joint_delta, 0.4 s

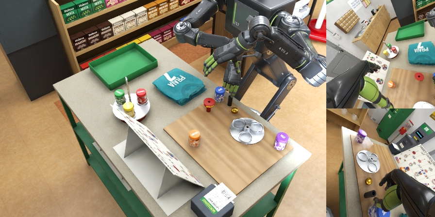R joints 72 -5 -93 112 -144 85 -114, 296 178 925, 7 -5 -100, 65 76 0, 22, tips 15 21 124, 16 72 125, 7 43 75, -10 40 66, -22 39 60. L joints 94 61 -56 99 98 -90 2, 466 272 1201, -1 0 -100, -77 64 0, 96, tips 15 12 123, 21 -106 124, 4 -106 125, -13 -107 122, -28 -104 102. Torso joints 439. Base. Camera 1100 938 1955, -33 -60 -73, -85 53 -6

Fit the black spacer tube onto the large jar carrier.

R496502494498494495501499t500500500i500501500m500500500r500500500l500500500 L500501500500500500499500 B500500500
